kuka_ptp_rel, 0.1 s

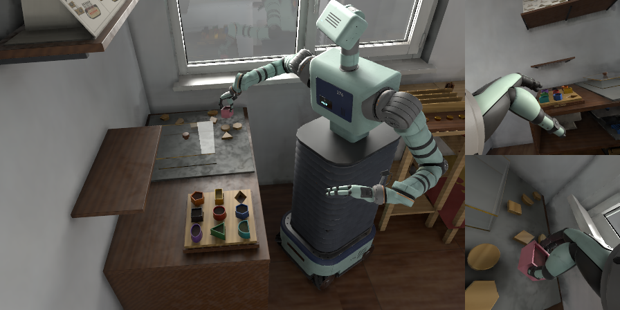R joints -33 55 29 125 56 -93 101, 268 -572 92, 0 0 -100, 43 -90 0, 34, tips 13 14 104, 20 60 105, 6 61 105. L joints -24 19 24 135 117 -67 -8, 308 248 164, 27 -74 -62, -84 14 -53, 81, tips 13 10 103, 18 -89 104, 3 -90 105. Torso joints 204. Base. Camera 1007 752 1005, -38 -67 -63, -84 53 -6

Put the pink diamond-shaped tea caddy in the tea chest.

R: PTP_REL {A1 2.84, A2 3.35, A3 -2.25, A4 1.76, A5 2.43, A6 -2.69, A7 2.65}
R: GRIP(18.7)
